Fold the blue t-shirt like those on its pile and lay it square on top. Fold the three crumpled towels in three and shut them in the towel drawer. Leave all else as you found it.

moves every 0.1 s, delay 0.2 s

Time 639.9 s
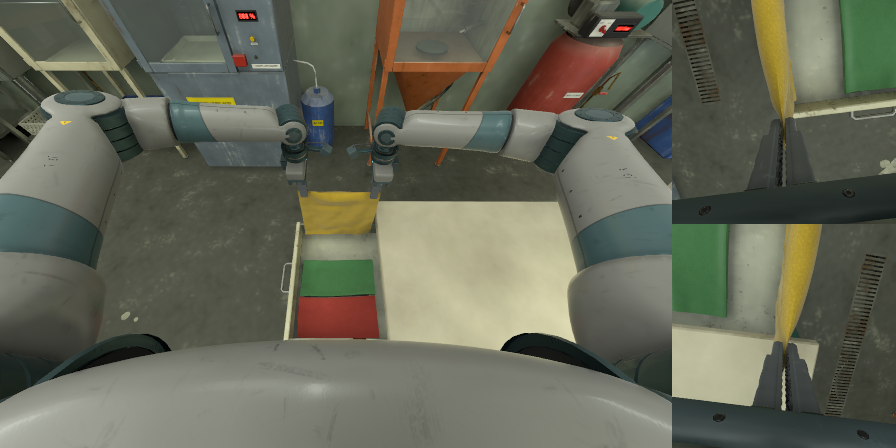C558 R529648366500600506502494600005e605564327 L471648368500600505498506400005e396559331 E500558

hold
hold
hold
hold
hold
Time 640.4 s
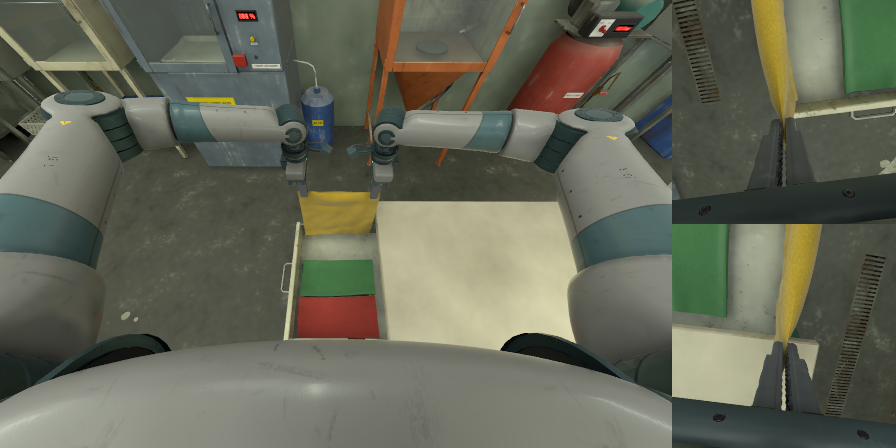C558 R529648366500600506502494600005e605564327 L471648368500600505498505400005e396559331 E500558

hold
hold
R500502487501500500500 L500502487502500500500
R500506475503500500500e509502495 L500506475504500500500
R500512462505499500500 L499513462505500500500
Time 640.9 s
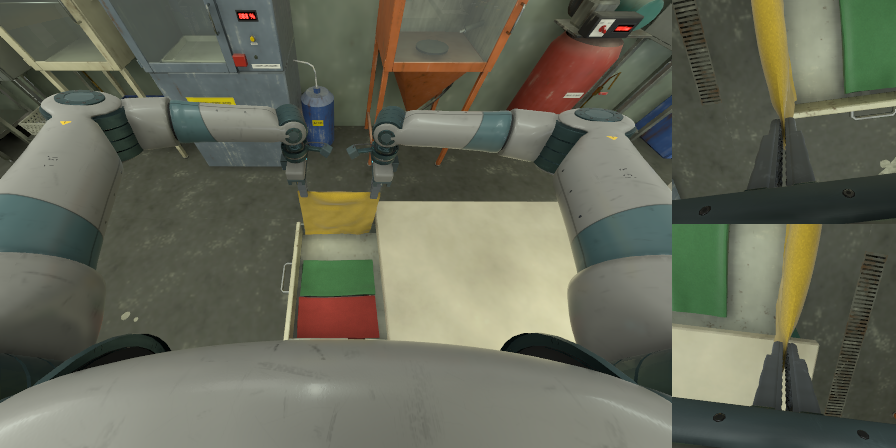C558 R529648366500600506502494600005e605564327 L471648368500600505498505400005e396559331 E500558

R500518456506499500500 L499519456505500500500
R500528455505500500500 L499528454505500500500
R499536457505500500500 L500536455505500500500
R500543460504500500500 L499543458505500500500
R499547461504500500500 L500547461e501535492
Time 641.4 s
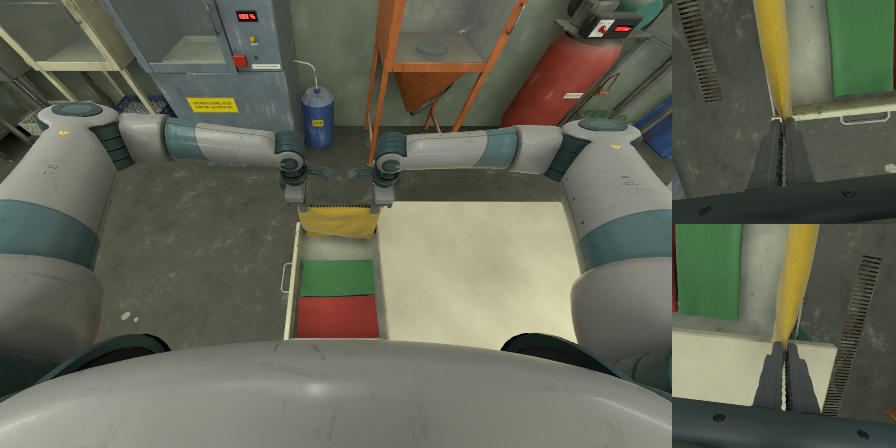C558 R529654353500599512501488599005e609568324 L471654355500599512498512401005e391563329 E500558

R500547464502500500500 L500547464e503535492
R499544468500500500500 L500544467500500500500e504531493
R500537475497500500500 L500538473497500500500
R500530481496500500500 L500530479496500500500
R500518488 L500518488
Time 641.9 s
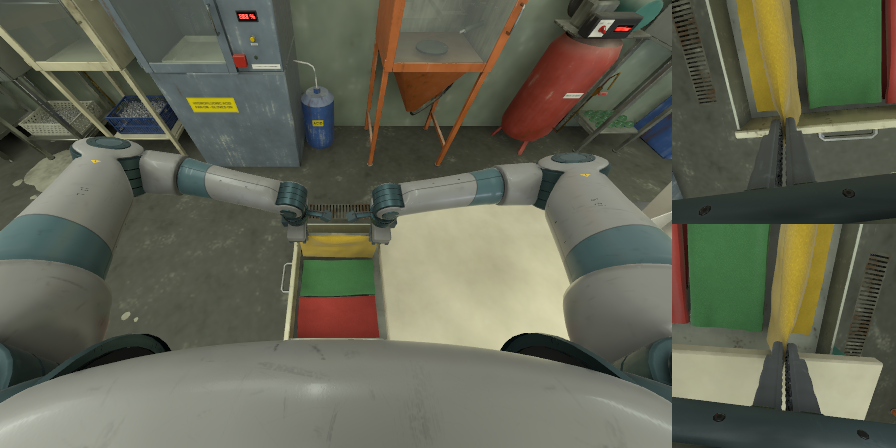C558 R529673338501599516502484599005e610583319 L471673339500599516498516401005e391578326 E500558

R500509494498499501500
hold
hold
R500499499500500500500
hold
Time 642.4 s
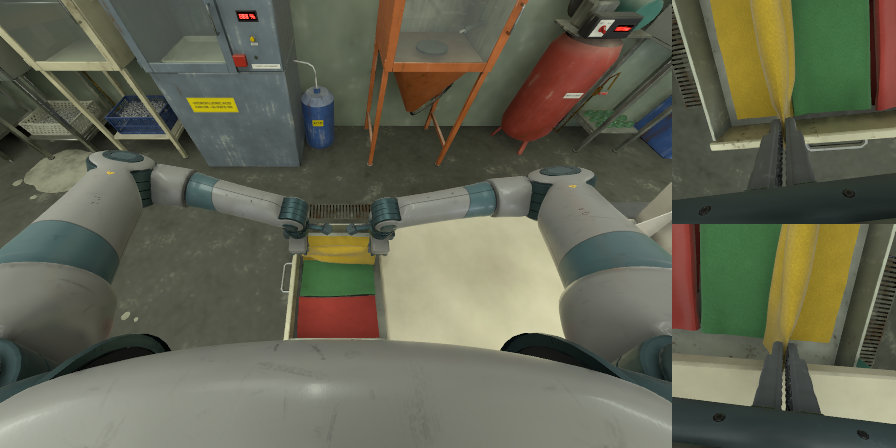C558 R529681333500599512501488599005e609588317 L471681334500599513498513401005e392583324 E500558

hold
hold
hold
hold
hold
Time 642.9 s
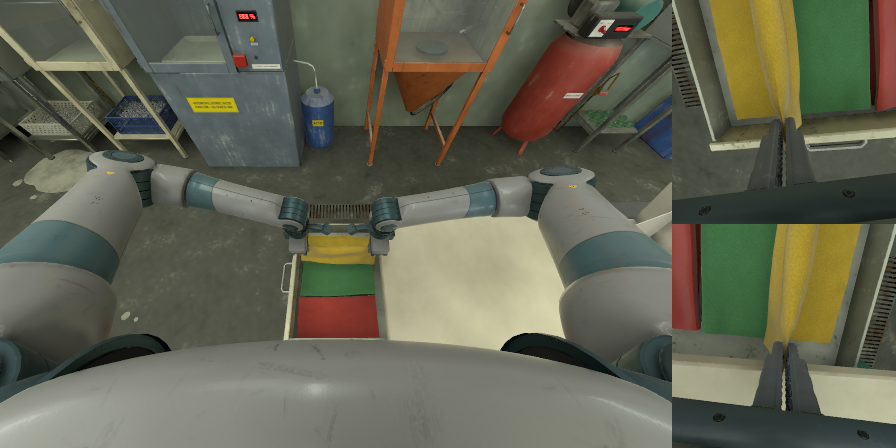C558 R529681333500599512501488599005e609588317 L471681334500599513498513401005e392583324 E500558

R500500500498500500500 L500500500497500500500
R500501501495500500500 L500502501495500500500
R500503503492500500500 L500504503492500500500
R500505505490500500500 L500505505489499500500
R500507509488500500500 L500507509487499500500
R500509512487500500500 L500508513487500500500
R500511517486500500500 L500510517487500500500
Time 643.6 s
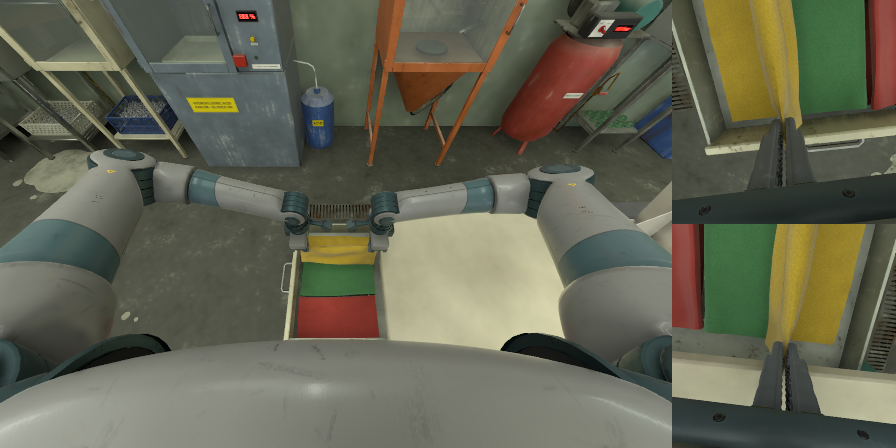C558 R529682334500600504502496600005e608587318 L471683335500600504498504400005e393582325 E500558

R500512520487500500500e480500510 L500511520488500500500
R499512522489500500500 L501513522489500499500
R499513522491500500500 L500514522491500499500
R499515521492500500500 L500515521492500499500
R500516520493500500500 L500516519493500500500
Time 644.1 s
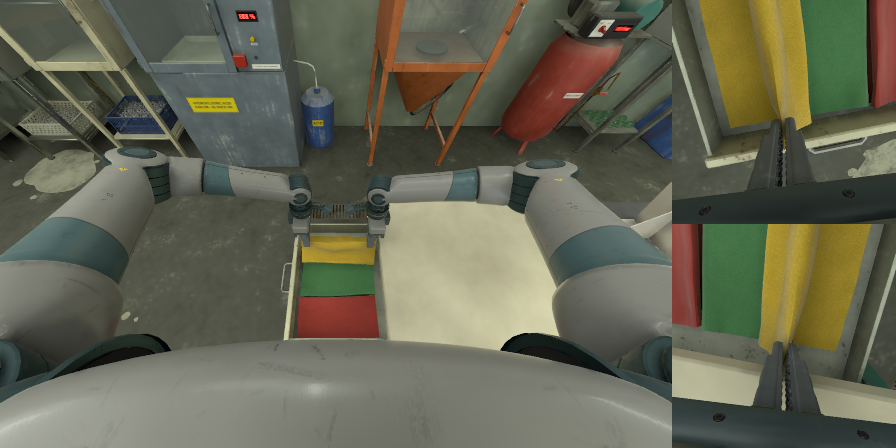C558 R529688341500599485502515599005e601587322 L471688342499599485499485401005e399583327 E500558

R500517519494500500500 L500517519495500500500
R501519518496500500500 L500519518496500500500
R501521517 L500521517
R500521516 L500521517
R500521514 L500521514e522512501
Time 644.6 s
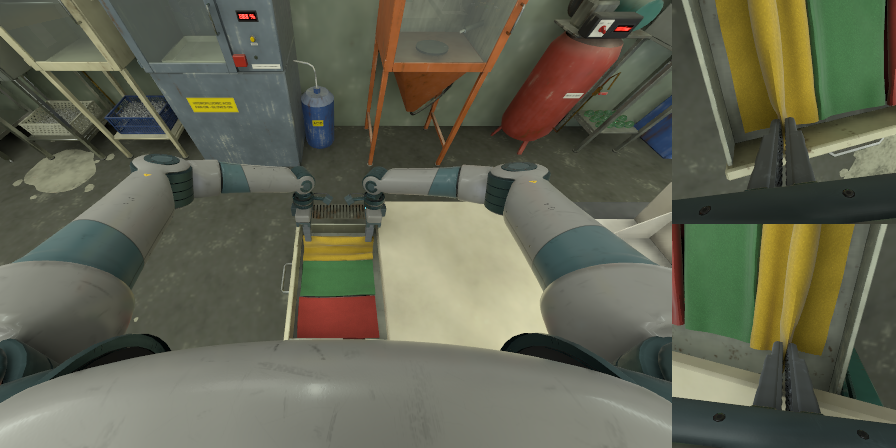C558 R529695350500597475502525597005e592591324 L471695351500597475498475403005e407589328 E500558

R500519512501500500500 L500519512502500501500
R500516509502500500500 L500516509
R500512506 L499512506
R500507503 L500507503501500500500
hold
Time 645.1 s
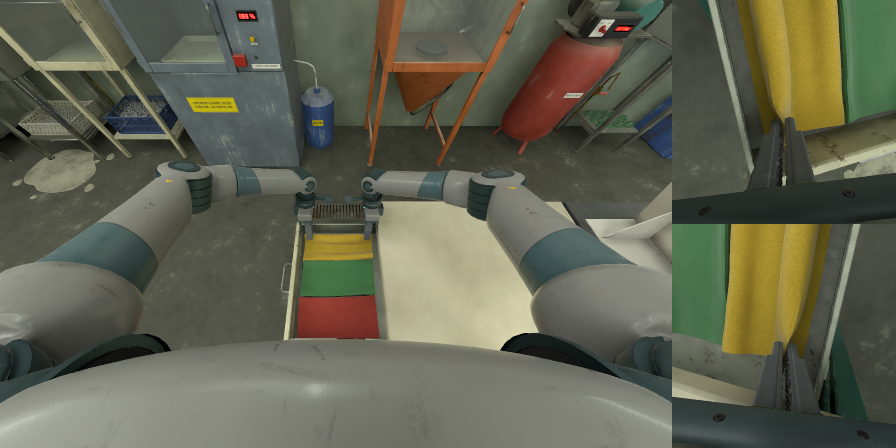C558 R529704356500597475502525597005e585597323 L471704357500597475499475403005e415593328 E500558

hold
hold
R500500497500500500510 L499500497500500500510
R500500496500500500511 L499500496500500500511
R500500494 L500500494
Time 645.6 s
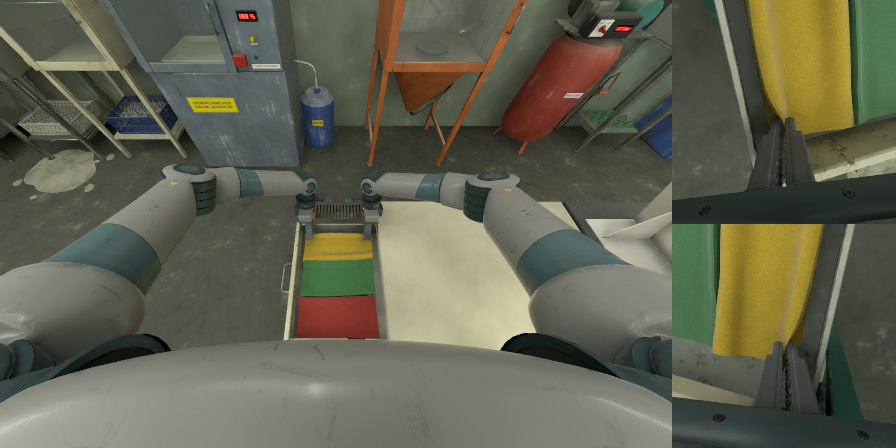C558 R529706357500597476501524597005e584598323 L471706358500597476498476403005e416595327 E500558

R500498493500500500506 L500498493500500500506
R500498494 L500498494
L500497496
R500494499501500500500 L500494499
R500490501e501492504 L500490501501500500500
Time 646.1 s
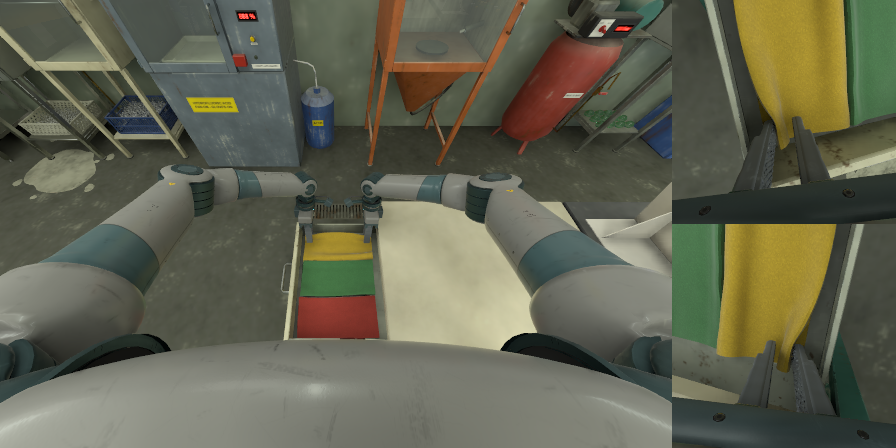C558 R529706355500597476501524597022e585598323 L471706356500597476499476403022e415595327 E500558

R500483503503500500500 L500484503503500500500
R500478504504500500503 L500479504504500500503
R500474504505500500500 L499474505505500500500
R500471504506500500500 L500471505506500500500
R500470503507500500500 L500469503507500500500
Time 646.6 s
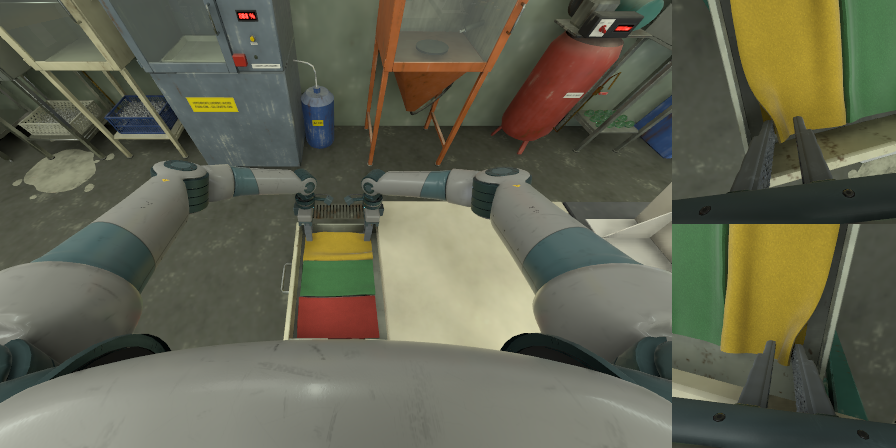C558 R529701356500598479501521598025e588594324 L471702357500598478498478402025e412592328 E500558

R500469502507500500500 L500468502507500500500e485478504
R500469501507500500500 L500469500507500500500e487478504
R500469499506500500500 L500469500507500500500
R500469497506500500500 L500470497506500500500
R500470494506500500500 L500470494506500500500
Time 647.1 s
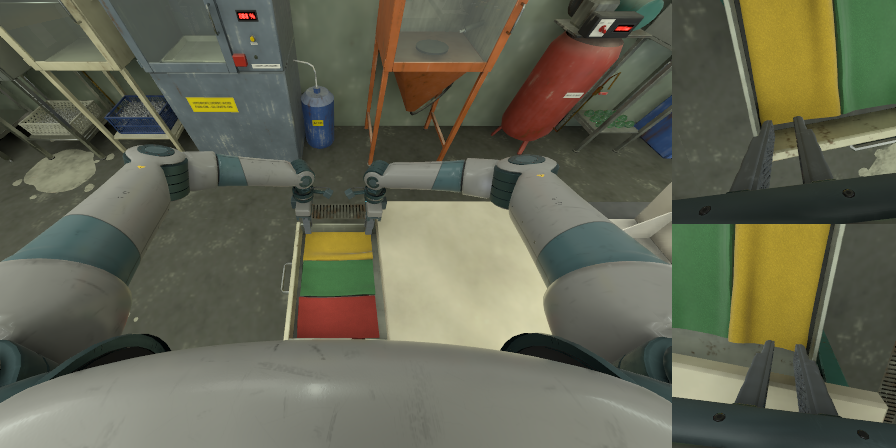C558 R529689358500599488501512599025e595586325 L471689359500599488498488401025e405583330 E500558

R500472492506500500500 L499472492506500500500
R500476491505500500500 L500475491505500500500
R500480492504500500500e507488501 L499480492504500500500
R500485493503500500500 L500485493503500500500
R500491495 L500491495
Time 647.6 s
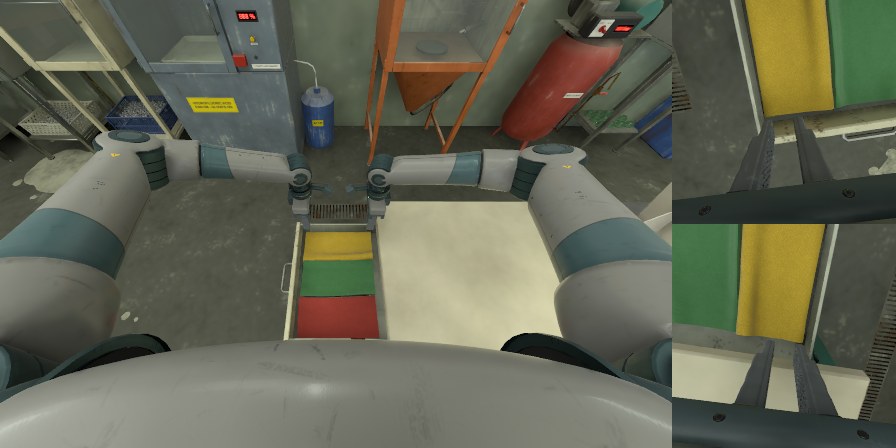C558 R529677356500600498501502600025e602580324 L471677357500600498499498400025e399575330 E500558

R500495497
hold
hold
R500499499
hold
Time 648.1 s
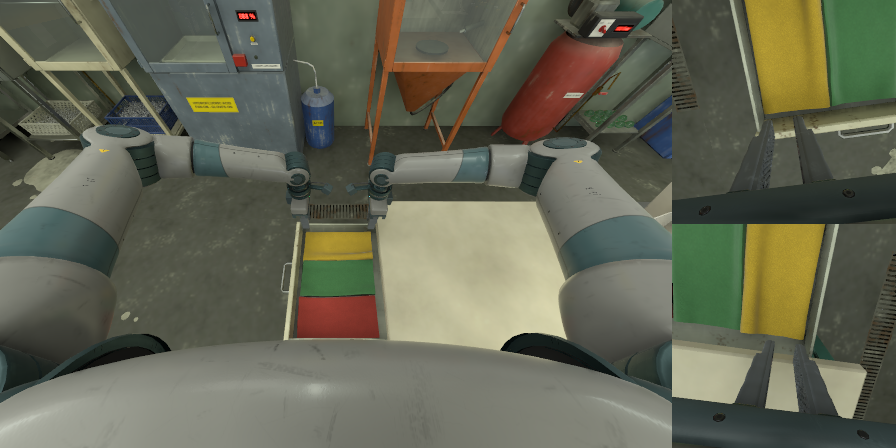C558 R529673355500600500502500600025e604577324 L471673356500600500498500400025e397573330 E500558

R503496497500500500503 L496499495500500499497
R509492492 L490499488
R516485485500500500504 L481500479500500497500e476498489
R524479478 L473501470500500496500
R529476473500500500506 L468503464500500496500
R532476470 L466504460500500496490
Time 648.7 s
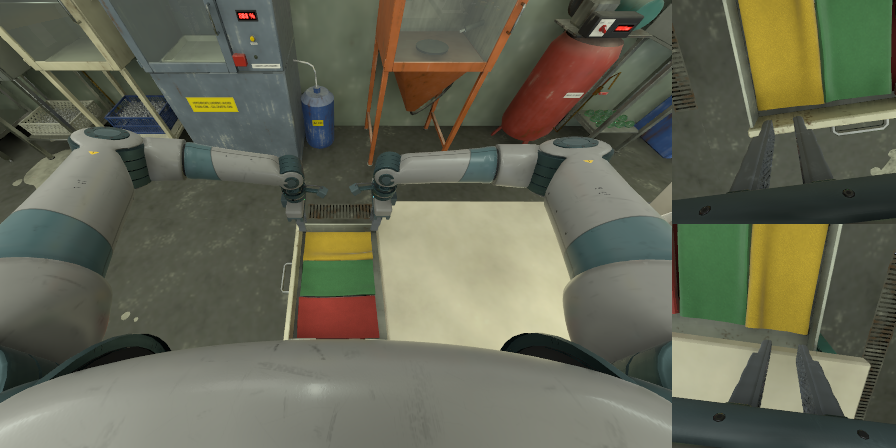C558 R533671352500600500502500600032e606576323 L467674351502600500499500400022e393573328 E500558

R532477469500500500506 L466506459500500495487
R533479469 L466508458499500495500
R533481468499500499507 L466511457499500495500
R533482467 L466514455499500495500
R534484466499500499508 L469518457500500495492
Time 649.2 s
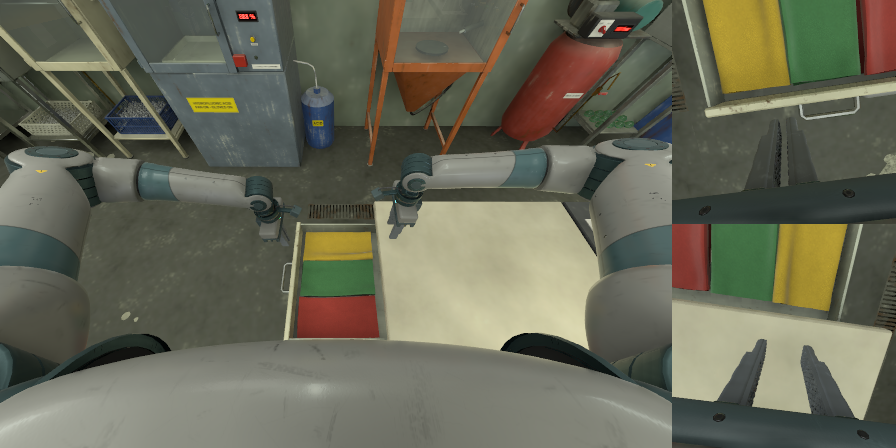C558 R546661340499600501501499600051e622570315 L453676336508600501499501400008e374574316 E500558

R534485466 L473521461500500495500e470507467
R534486465500500500508e533486468 L479527468500500496500
R534487464 L484535475500500497500
R531489467499500500503 L489538483500500498500
R525493473499500500500 L493536489500500498500
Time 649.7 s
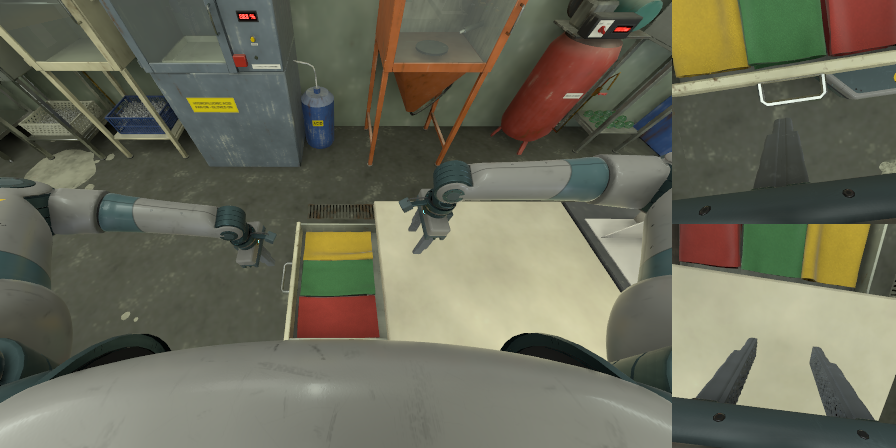C558 R560655326500600501502499600067e637565302 L441685320515599500499500400000e359577302 E500558

R516495482 L496526494
R508497490
L499505499
hold
hold
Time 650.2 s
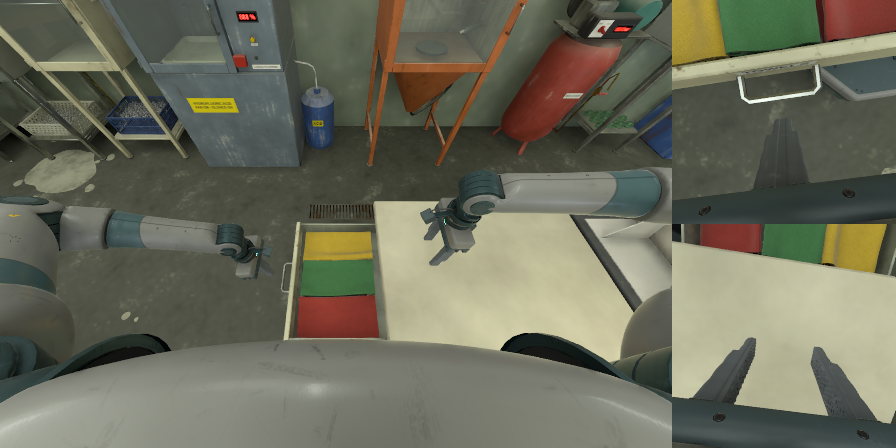C558 R568652317500600500501500600070e646562291 L438697317517598500499500400000e358584298 E500558

hold
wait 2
R500500499 L500504499
L500510499
L501517499
L501521500
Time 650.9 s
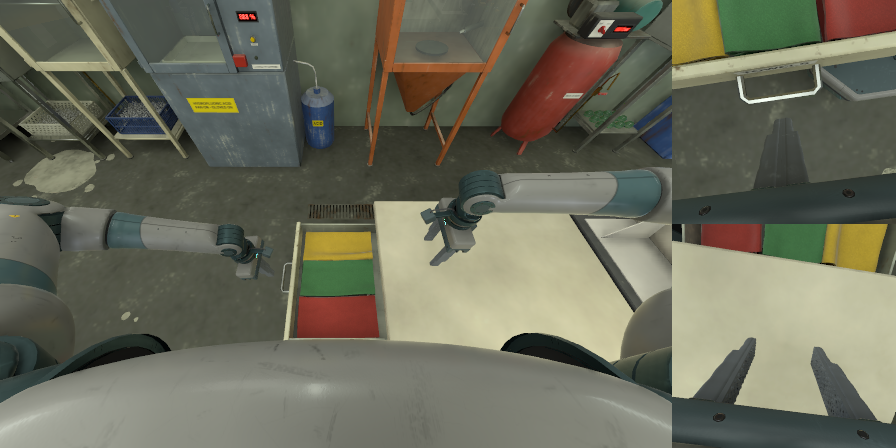C558 R568652317500600500502500600070e646562291 L439698316518598500499500400000e359584298 E500558

R500499499 L503524500
L504525499
L508521499
L512515499
L514508500
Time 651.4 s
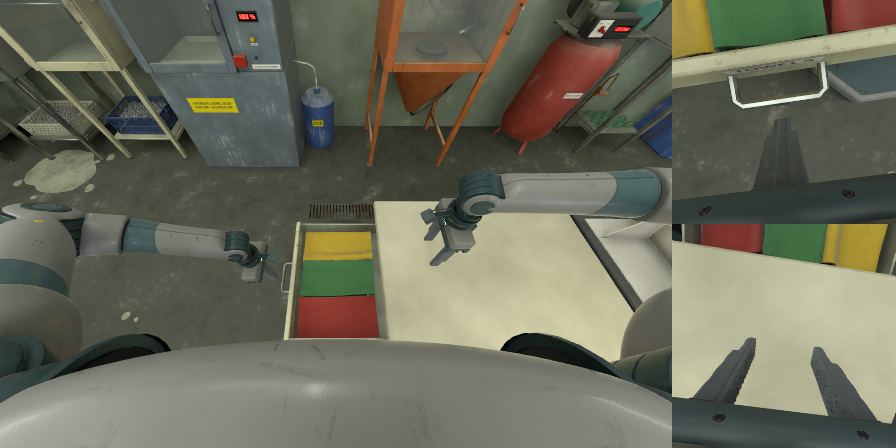C558 R568652317500600500502500600070e646562291 L439708317517598500499500400000e362590298 E500558

L516503499
L519501499
L524499499
L536499499e525511517
L545499499
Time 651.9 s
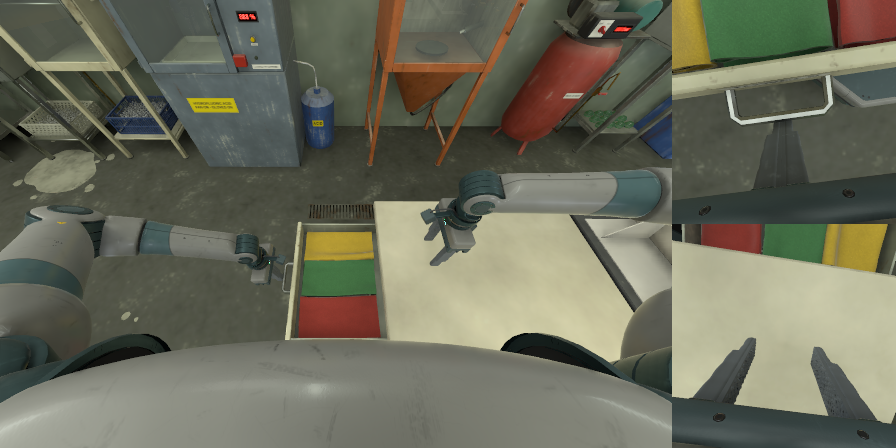C558 R568652317500600500502500600070e646562291 L446711317517598500499500400000e367594300 E500558

L551499499
L553499498
L553499498
L553499498
L553499498
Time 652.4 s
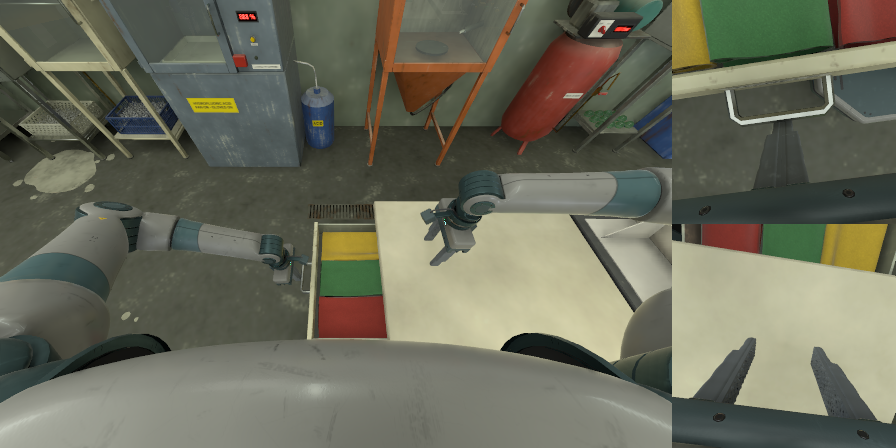C558 R568652317500600500502500600070e646562291 L464711316517599500499500400000e378600307 E500558

L553498498e544514517
L553498498
L553498498
L553498498
L553498498
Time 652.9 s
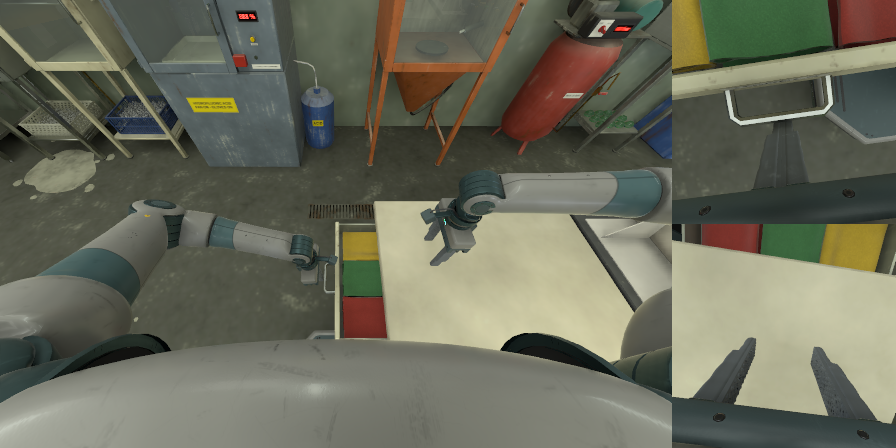C558 R568652317500600500502500600070e646562291 L485711316517599500499500400000e396607313 E500558

L552498498
L552498498e548508507
L552498498e548506506
L551498498
L543498499
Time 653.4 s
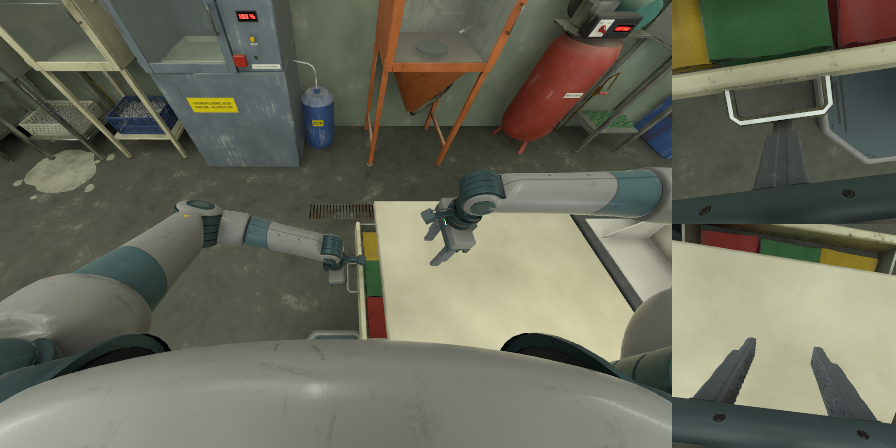C558 R568652317500600500502500600070e646562291 L507711315517599500499500400000e415612317 E500558

L533498499
L519498499
L509498499
hold
hold
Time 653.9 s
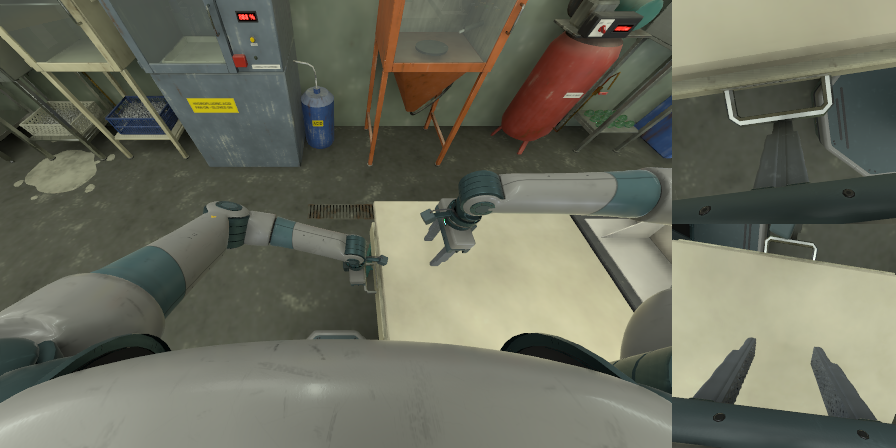C558 R568652317500600500502500600070e645562291 L521711315517599500499500400000e430615317 E500558

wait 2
L503498499
L505498499
L507498499
L507498499
L506498499
